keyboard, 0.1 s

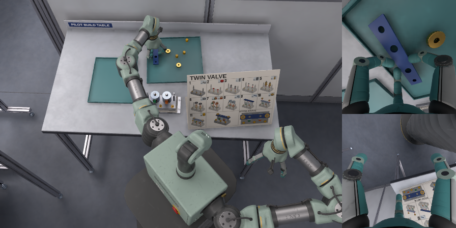R 379 1250 418, 0 100 0, -62 0 79, 142, tips 0 -82 147, 71 41 147, -71 41 147. L -124 1425 1106, 0 100 0, 100 0 4, 27, tips 0 30 133, 13 -12 130, -12 -11 130. Base. Camera 1436, -2 89 45, 100 2 0

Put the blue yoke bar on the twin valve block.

L> r14 s16 e3 x15
